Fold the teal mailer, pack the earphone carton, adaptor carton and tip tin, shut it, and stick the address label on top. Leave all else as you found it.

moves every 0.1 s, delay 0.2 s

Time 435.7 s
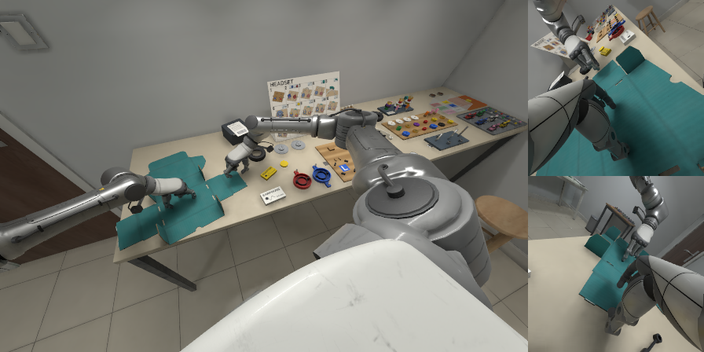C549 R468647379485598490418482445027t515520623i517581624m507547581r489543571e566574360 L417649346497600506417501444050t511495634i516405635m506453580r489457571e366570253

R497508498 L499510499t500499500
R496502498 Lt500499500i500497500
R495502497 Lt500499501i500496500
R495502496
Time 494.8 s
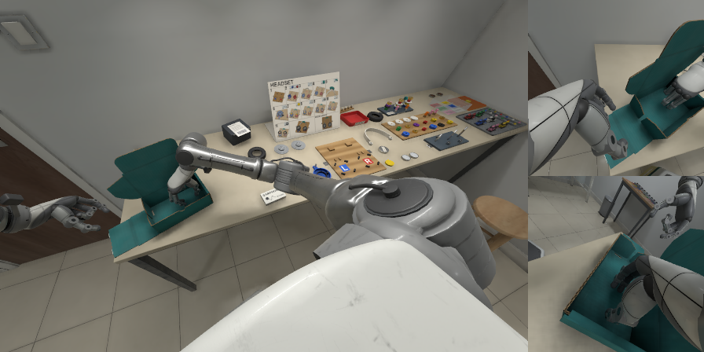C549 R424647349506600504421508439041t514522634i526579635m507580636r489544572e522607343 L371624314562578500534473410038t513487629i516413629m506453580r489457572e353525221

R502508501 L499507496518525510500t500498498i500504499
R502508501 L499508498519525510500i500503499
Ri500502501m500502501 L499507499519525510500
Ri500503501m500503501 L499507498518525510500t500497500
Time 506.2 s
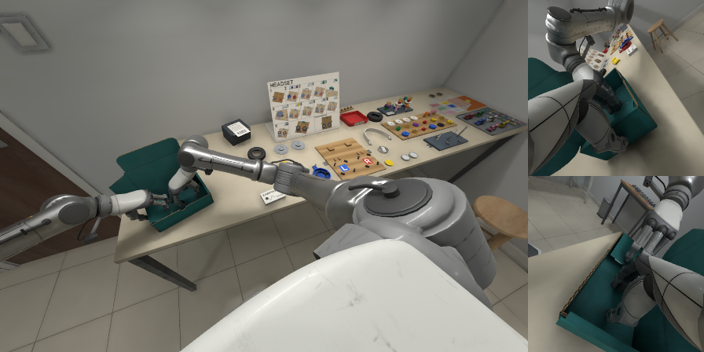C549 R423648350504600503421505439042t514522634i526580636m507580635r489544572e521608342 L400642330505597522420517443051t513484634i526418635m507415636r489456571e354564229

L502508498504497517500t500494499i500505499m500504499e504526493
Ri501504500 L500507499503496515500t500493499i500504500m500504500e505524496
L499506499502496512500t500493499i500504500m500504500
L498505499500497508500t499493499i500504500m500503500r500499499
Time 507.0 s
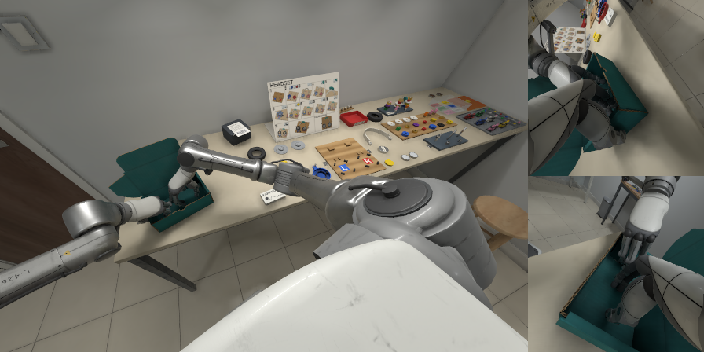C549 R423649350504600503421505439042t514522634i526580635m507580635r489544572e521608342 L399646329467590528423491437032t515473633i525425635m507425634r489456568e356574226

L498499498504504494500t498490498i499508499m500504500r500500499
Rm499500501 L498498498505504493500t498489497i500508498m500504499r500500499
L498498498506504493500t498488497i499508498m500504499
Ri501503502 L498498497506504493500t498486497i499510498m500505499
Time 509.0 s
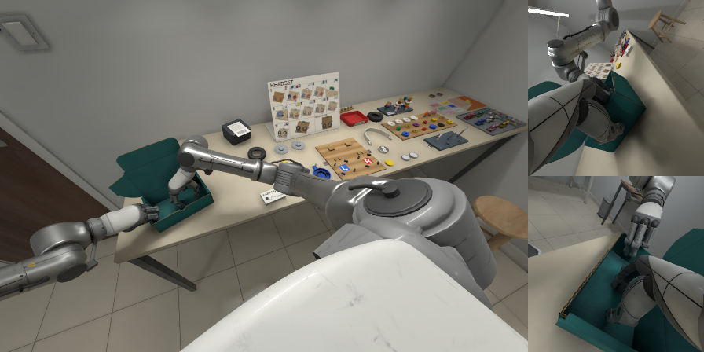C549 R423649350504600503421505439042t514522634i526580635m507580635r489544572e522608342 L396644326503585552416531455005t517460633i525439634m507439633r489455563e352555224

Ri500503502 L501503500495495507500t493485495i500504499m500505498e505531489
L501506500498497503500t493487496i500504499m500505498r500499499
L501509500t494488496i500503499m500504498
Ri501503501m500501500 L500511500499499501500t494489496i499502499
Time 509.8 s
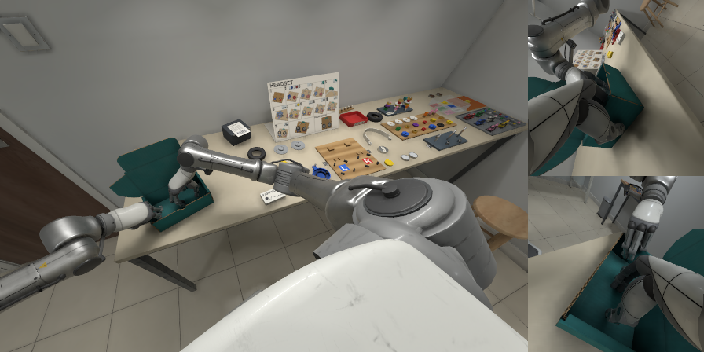C549 R423649350504600503421505439041t514522634i525579636m507580635r489544572e521608343 L396646327488589544417516447005t517461633i525440635m507440633r489453560e353572217

Lt501490497
Ri502504501 Lt501490497
Lt500494498i500502499m500501499
L500513499t500499500i500501500m500501500
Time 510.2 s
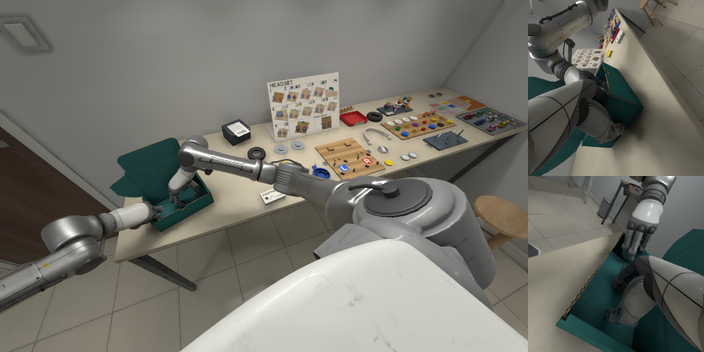C549 R422649350504600503421505439042t514522634i525579636m507580635r489544572e521608343 L396646328487589544417514446005t517461633i525440635m507439634r489453560e353572218

Lt500501500i500499500m500499500
Ri501504501m500499500 L500511499
L500508499t500501500i500498500m500498500
L500506499499500500500m500498500
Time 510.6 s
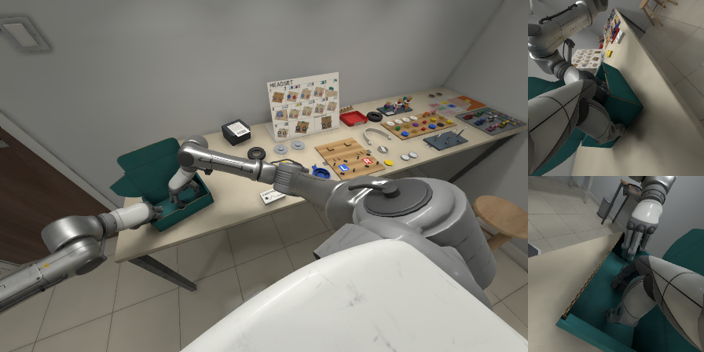C549 R422649350504600503421505439042t514522634i526579636m507580635r489544572e521608343 L396646328487589544417515446008t516463634i525439635m507439634r489453559e353573218

R504506500 L500503499t499503500i500496500m500496500r500500501
R506498501 L501501500t499509500i500490500m500491501r500503504
R507486502501501498500i501504500 L501499500t498512500i500487500m500488501r500503508
R505470501501501499500 L502497499t498512500i500486500m500487501r500503511
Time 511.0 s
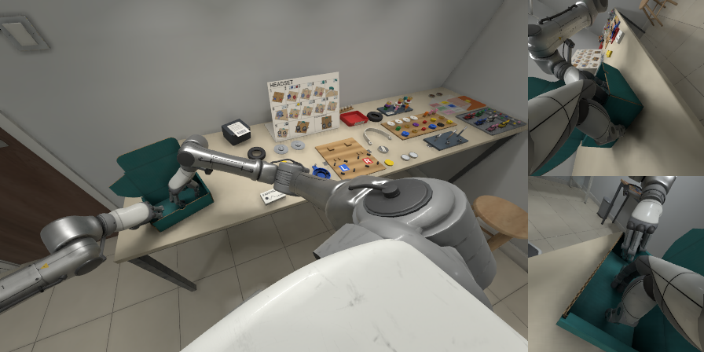C549 R423648350505600503421506439042t514522634i526581636m507579635r489544572e521608343 L397646327487589544417514446013t516465634i525436635m507435634r489453560e354572217

R505456500i500498499 L502493498500500500500t498511501i500488501m500488501r500501510
R508451500501500500500i499496500 L502487498t498511500i500488500m500488500r500501508
R516454502500501500500 L501481499t499509500i500491500m500491500r500500502
R531465504499503501500 L501473500t499505500m500494500r500500499
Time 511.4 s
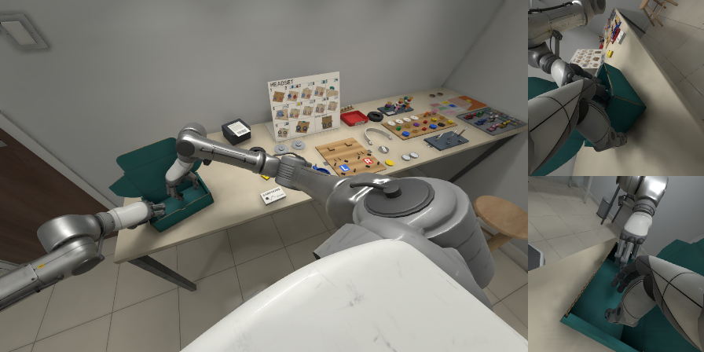C549 R426634350505600504420507440043t514522634i526582636m507579635r489544572e523604345 L397644327487589544417514446045t513480634i525419635m507419635r489457572e354571216

R545476507499504501500 L501466498499499500500
R554484508498504501500e545504502 L500464492497499499500
R558487508498505501500e549505499 L496467482494498498500r500500499
R559488508498505501500 L490471468488497496500
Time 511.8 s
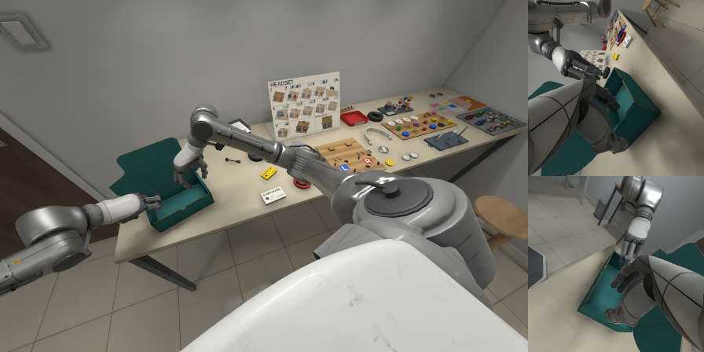C549 R440620352504600504417505444041t514522634i526580636m507579635r489544572e534600350 L397632326487589543418514445059t512487634i525412635m507411635r489457572e352564215

R558488508498505501500 L486473458484496494500
R558488508499505501500 L484474453482495493500
R558488508499504500500 L484476450481495493500
R558488508498504500500e550492489 L485476449480495493500
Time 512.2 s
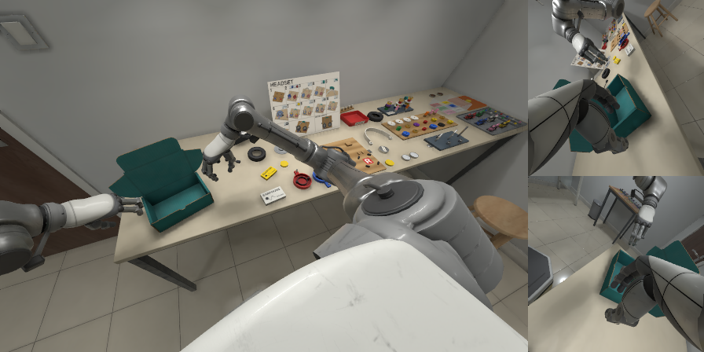C549 R465615356501600502413502450041t514522634i526580636m507579635r489544572e557601349 L391619311491596526421509439059t512487634i525412635m507411635r489457571e349543208

R549489507498504501500e541493488 L487480457483496494500
R527495503 L494489477490498496500
R508499501 L498497493
hold
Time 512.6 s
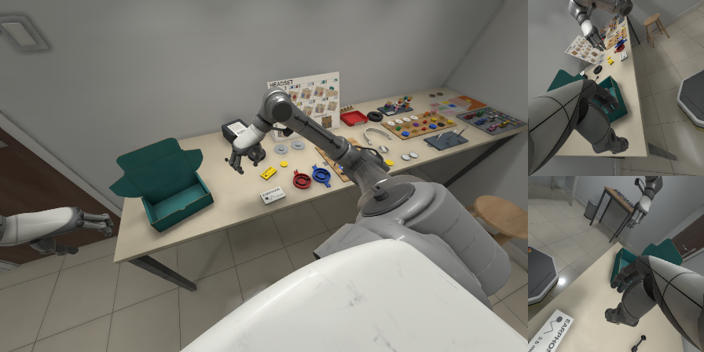C549 R486610359499600501411499455041t514522634i526580636m507579635r489544572e578598345 L386610291499600503426501433059t512487634i525412635m507411635r489457571e351529196

hold
hold
hold
R502499498 L501499498
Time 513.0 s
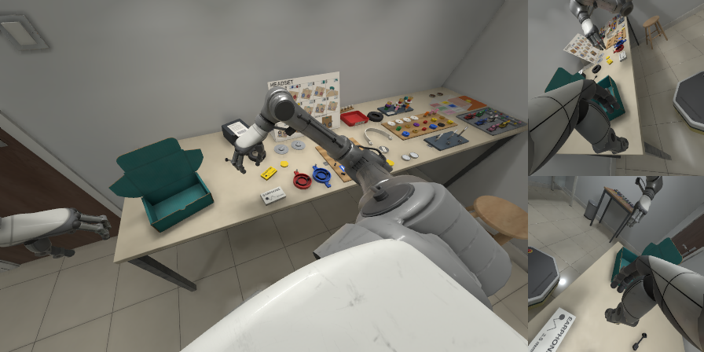C549 R487610359500600500411500455041t514522634i526580636m507579635r489544572e580598344 L386610291500600500426500433059t512487634i525412635m507411635r489457571e351528195

R502500498 L501500497
hold
R501499499
hold
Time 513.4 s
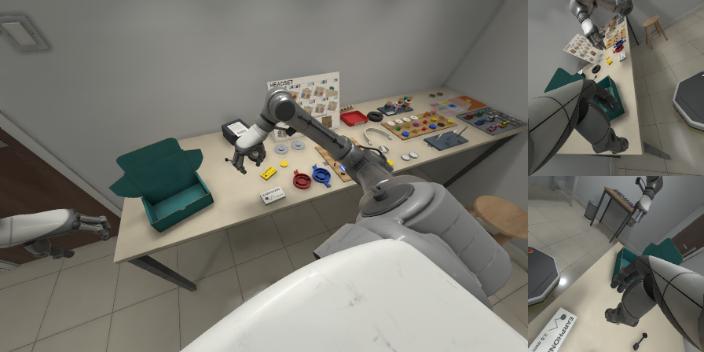C549 R487610359500600500411500455041t514522634i526580636m507579635r489544572e580598344 L386610290500600500426500433059t512487634i525412635m507411635r489457571e351528195

hold
B500497500
B499488500
B497476500
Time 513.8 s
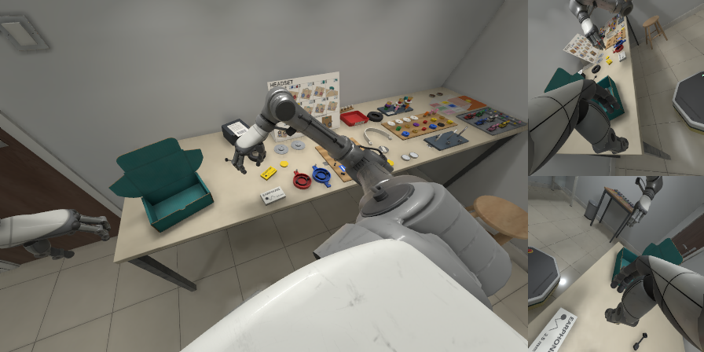C549 R487610359500600500411500455041t514522634i526580636m507579635r489544572e581598344 L386610290500600500426500433059t512487634i525412635m507411635r489457571e351528195

B496464500
B495453500
B495445501
B494440501
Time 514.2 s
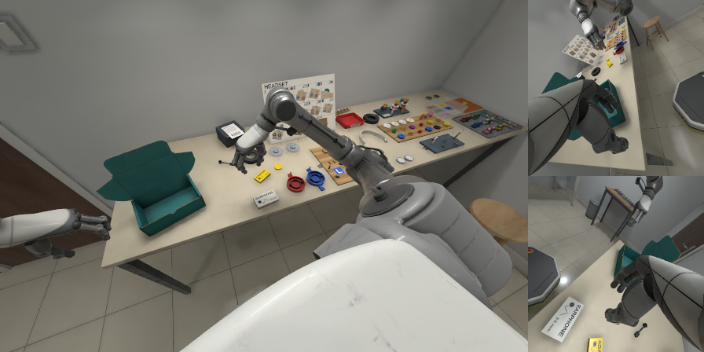C549 R488610360500600500411500455041t514522634i526580636m507579635r489544572e580598343 L387610290500600500426501433059t512487634i525412635m507411635r489457571e350528194

B494437500
B493438500
B494441500
B494446500
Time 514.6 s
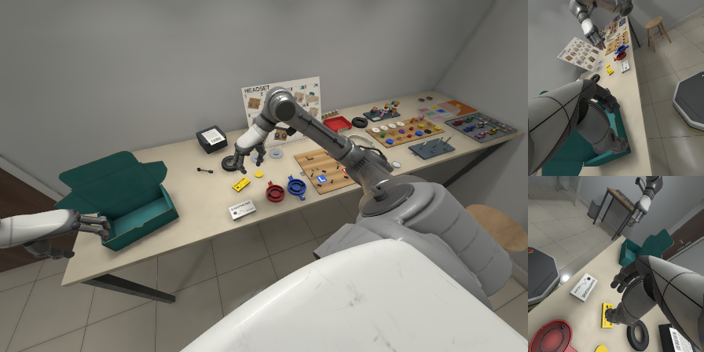C549 R487610359500600500411500455041t514522634i526580636m507579635r489544572e577598342 L386610290500600500426500433059t512487634i525412635m507411635r489457571e348528193

B495453500
B496463500
L498500498 B498476500
B499488500
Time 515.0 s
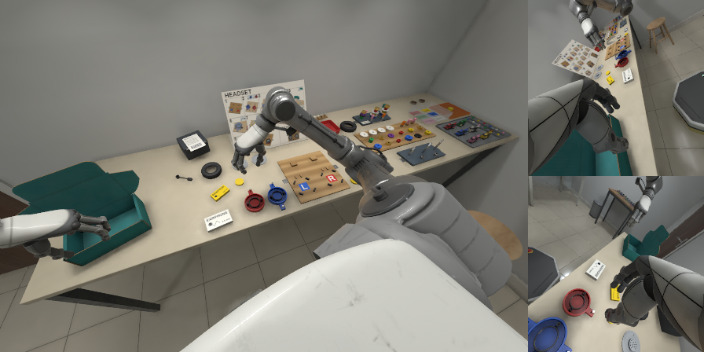C549 R487610359500600500411499455041t514522634i526580636m507579635r489544572e578598342 L385610290500600500426500433059t512487634i525412635m507411635r489457571e348528193

hold
hold
hold
hold
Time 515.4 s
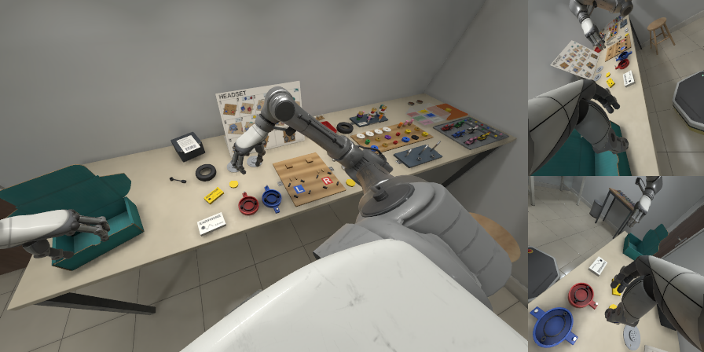C549 R487610359500600500411500455041t514522634i526580636m507579635r489544572e580598344 L385610290500600500426500433059t512487634i525412635m507411635r489457571e351528194

L518502508500513500500t500501500i500499500m500499500
L532506516500525500500t499504499i500495500m500496500
L537508520500530500500t499507499i500492500m500492500
L538508520500530500500t499508500i500492500m500492500
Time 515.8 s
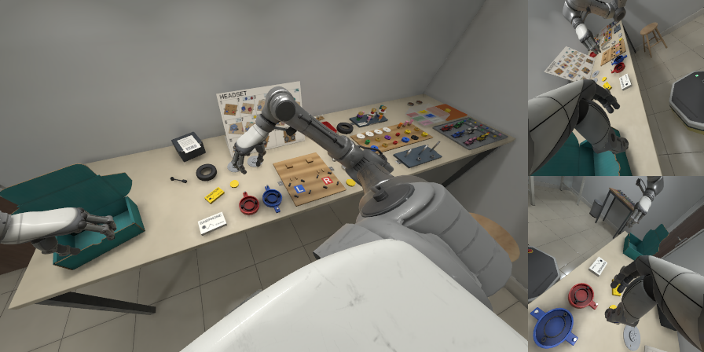C549 R487610359500600500411500455041t514522634i526580636m507579635r489544572e580598344 L390611293500600500418500443060t512488634i525411635m507411635r489457571e350529198

L538507518500530499500e504516556
L538507518500530499500e509514559
L538507519500530500500
L537507518499529500500
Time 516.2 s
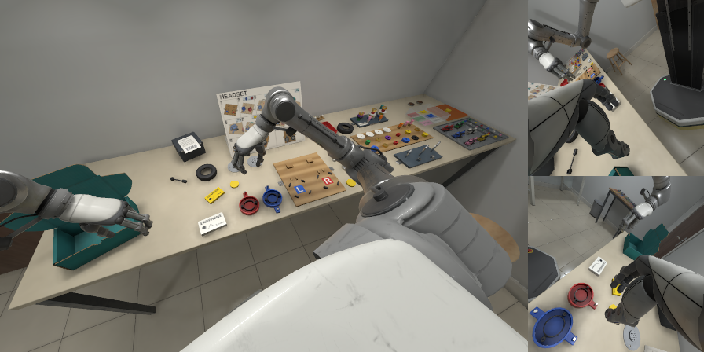C549 R487611359500600500411500455041t514522634i526580636m507579635r489544572e581598344 L406615301501600500401501485077t511496634i525402635m507402635r489457571e351537220

L537506518500529500500
L537507518500529500500
L537507518500530500500e531514556
L537507519500530500500e536511555
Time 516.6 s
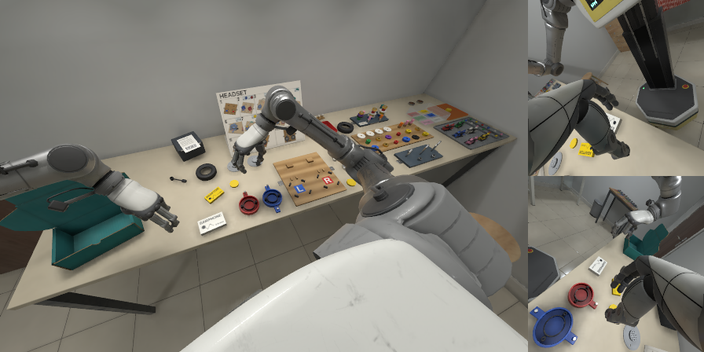C549 R487610359500600500411500455041t514522634i526580636m507579635r489544572e580597344 L422618309501600499405501530078t511496634i525402635m507402635r489457571e357543245

L537508518500529500500e540511552
L536508518500529500500e544512549
L534508517500528499500e544512542
L531512514500525500500e543511536
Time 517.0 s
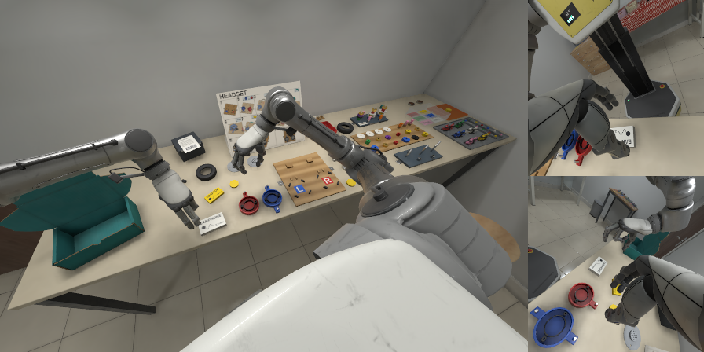C549 R487610359500600500411500455041t514522634i526580636m507579635r489544572e580598343 L438622318501600498428502569078t511496634i525402635m507402635r489457571e372549268

L522518510501517500500
L513525505501510500500
L505531501501505500500
L500532499
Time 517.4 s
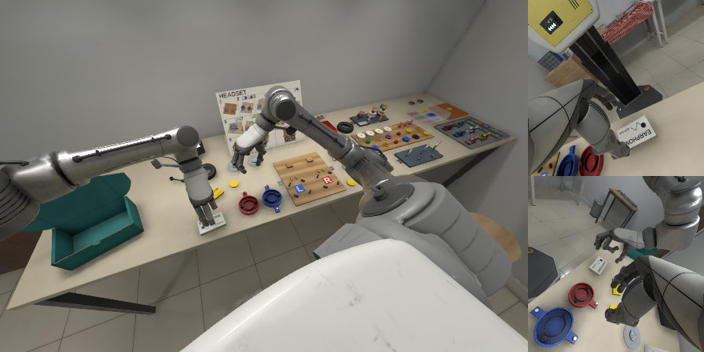C549 R487610359500600500411500455041t514522634i526580636m507579635r489544572e580597343 L450628324501600497453503588078t511496634i525402635m507402635r489457571e389553283

L499520499
L500506499
hold
hold
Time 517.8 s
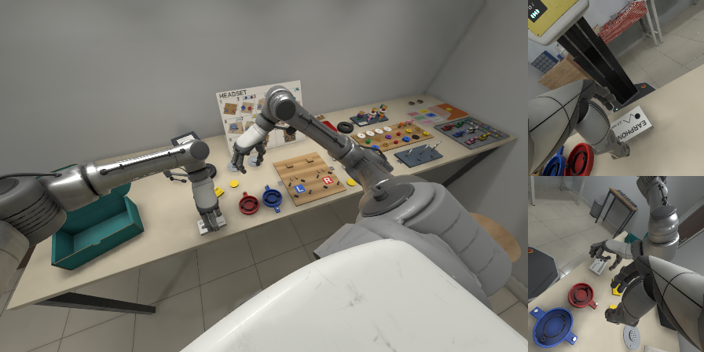C549 R487610359500600500411500455041t514522634i526580636m507579635r489544572e580597344 L451639324501600498456503590078t511496634i525402635m507402635r489457571e394562285

hold
hold
L499499499
L498499499
hold
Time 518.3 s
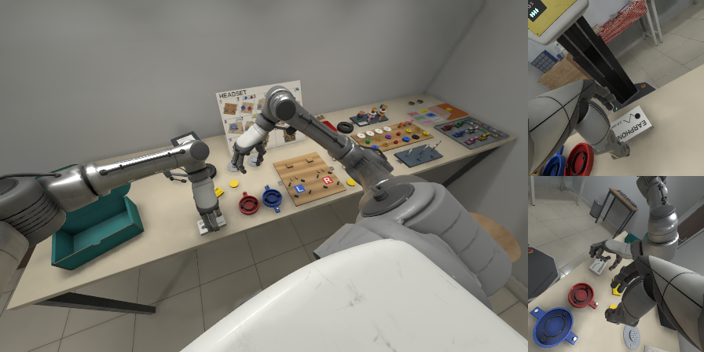C549 R487610359500600500411500455041t514522634i526580636m507579635r489544572e580597344 L451639324501600498456502590078t511496634i525402635m507402635r489457571e393562285

hold
hold
L500512497t500497500i500505500m500504500e504506500
L499524496t501496500i500506500m500505500e506512500
L499524496i500506500m500505500
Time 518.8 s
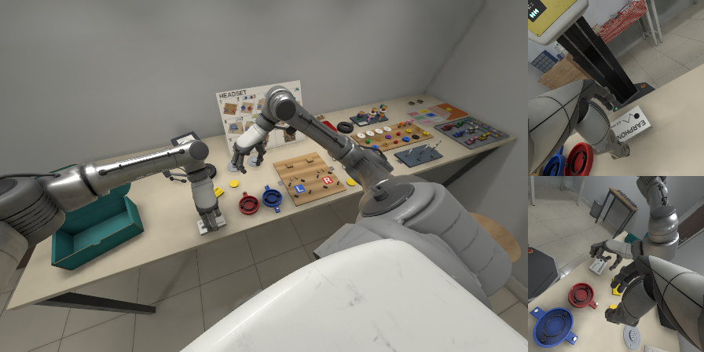C549 R487610359500600500411500455041t514522634i526580636m507579635r489544572e580597344 L450639324501600498456502590078t511496634i525402635m507402635r489457571e393562285

L500518497t501496500i500506500m500505500
L500509498t501496500i500506500m500505500
Lt501496500i500505500m500505500
Lt501495500i500505500m500505500
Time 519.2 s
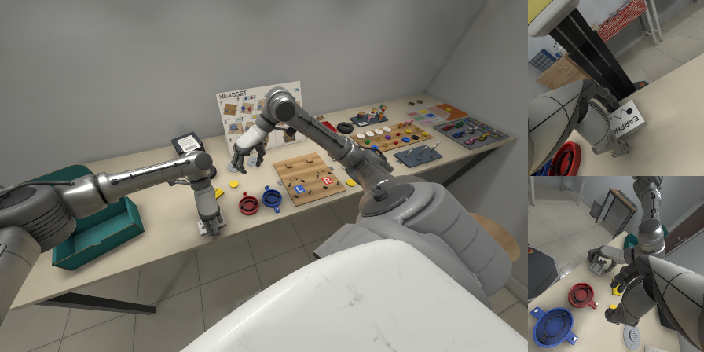C549 R487610359500600500411500455041t514522634i526580636m507579635r489544572e580598343 L450649323501600498456503590067t512492634i525410635m507408635r489457571e395568284

Li500505500m500505500
Lt501494500i500505500m500505500
Li500504500m500505500
Lt501494500i500504500m500505500
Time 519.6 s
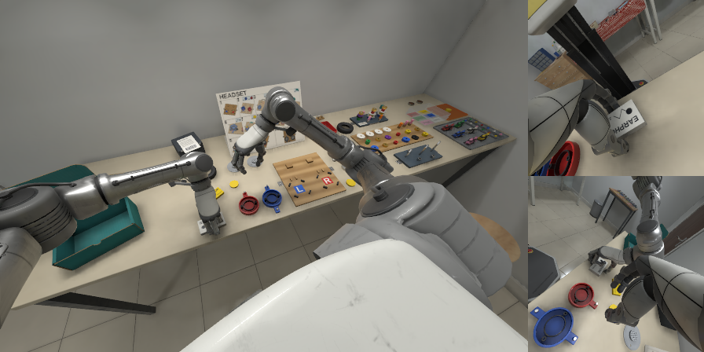C549 R487610359500600500411500455041t514522634i526580636m507579635r489544572e580598343 L450650324500600499456501590060t512491634i525416635m507414635r489457571e395568284

Li500504500m500505500
Lt501494500i500504500m500505500
Lt500498500i500499500m500505500
Lt500495500i501500500m500501500
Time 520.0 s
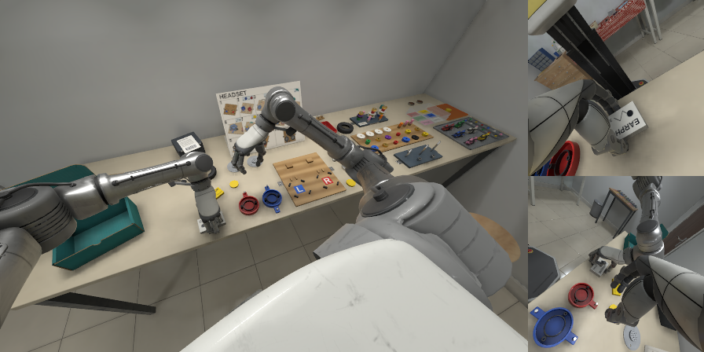C549 R487610359500600500411500455041t514522634i526580636m507579635r489544572e580598343 L450650324500600499456501590053t512490634i525421635m507420635r489457571e395568284

Lt501489500i500503500m500502499r500500498
L500500498t501484499i500506499m500504498r500500497
L500493498t501483499m500505498r500500497
L500484498t501483499i499506499m499506499r500500497
L500471499t501485499i499508499m499508499r500500497
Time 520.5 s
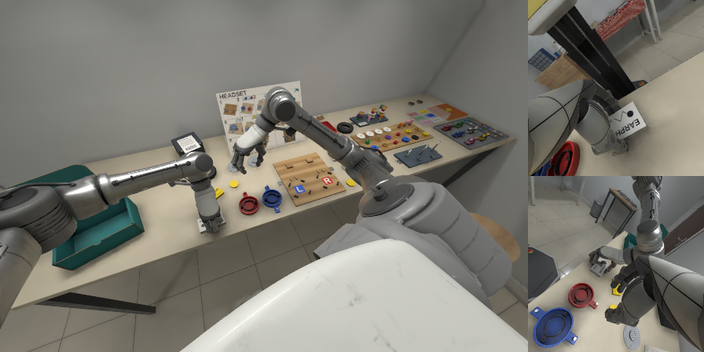C549 R487610359500600500411500455041t514522634i526580636m507579635r489544572e580598343 L450650324501600499456502590051t512490634i526423635m507422635r489457569e395568284

L499461499t501486499r500500497e493476501
L495455498500497500500t501486499m500508498r500499497e489471499
L488455497500494500500t501485499r500499497e483473493
L472468495499486499500t501485499r500499497e473482482
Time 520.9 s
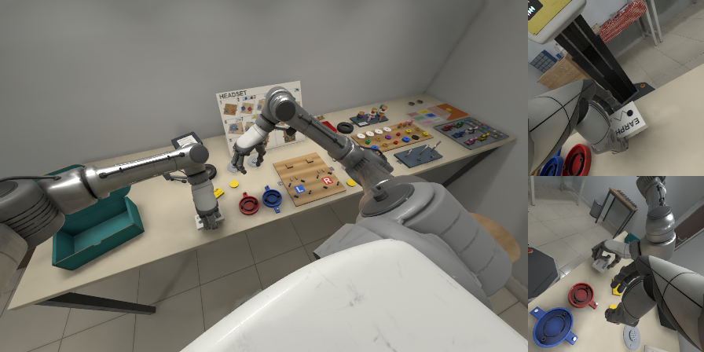C549 R487610359500600500411500455041t514522634i526580636m507579635r489544572e580598343 L450638323501600498456502590049t512488634i526422636m507422636r489457566e392561284

L457482493499479499500t500485499r500499497e464490471
L447492491500473500500t500485499e459495462
L443497490500471500500t500485499r500499499e459496456
L442498490500471500500t500485499r500498499e464497456
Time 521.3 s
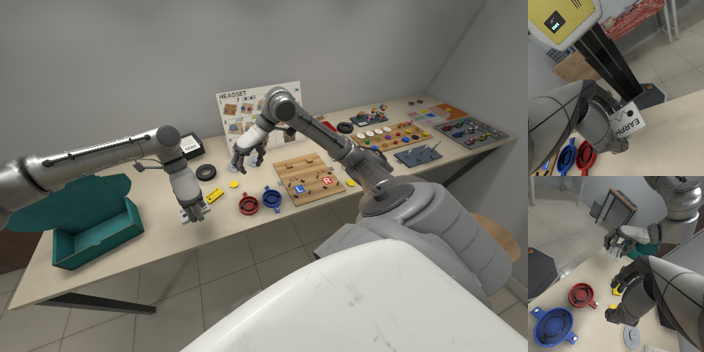C549 R487610359500600500411500455041t514522634i526580636m507579635r489544572e580598343 L439625322501600498439502579049t512488634i526423636m507422636r489455562e380552276

L442498491500471500500t500485499e468496455
L442498491500471500500t500485499e473495457
L442498491500470500500t500485499e477495457
L442498490500471500500t500485499e481497459
